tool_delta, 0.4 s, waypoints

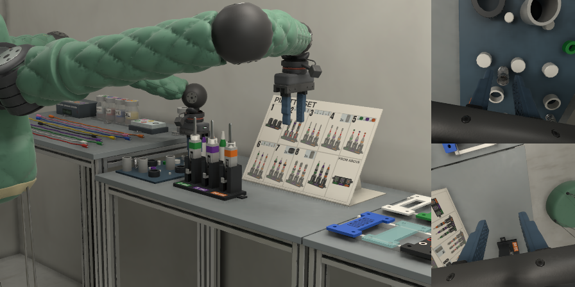R 203 318 1836, 0 100 0, -71 0 -70, 46. L -73 547 2412, 0 100 0, -65 0 76, 29. Camera 591, 0 20 98, 100 0 0

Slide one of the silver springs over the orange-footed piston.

R500500500500500500500 L501500502500500500471
